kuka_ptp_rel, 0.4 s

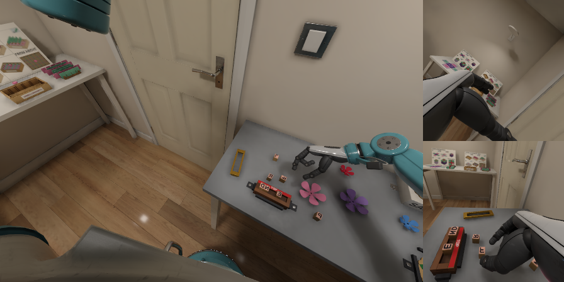R joints 55 48 -55 77 111 -68 -28, 477 -210 80, -44 37 -82, 65 76 -1, 15, tips 15 25 124, 15 68 126, 6 44 72. L joints -3 147 32 134 -115 106 28, 451 368 542, 93 35 -10, 35 -94 0, 96, tips 15 12 123, 21 -106 124, 4 -106 125. Torso joints 311. Base. Camera 141 20 561, 62 17 -77, 26 -96 0

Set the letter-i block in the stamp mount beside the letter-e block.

R: PTP_REL {A1 -1.09, A2 1.06, A3 3.56, A4 -7.33, A5 -1.71, A6 10.65, A7 8.88}
R: GRIP(15.3)
R: SET_middle({middle_x 0.3, middle_y 0.3, middle_z 1.4})
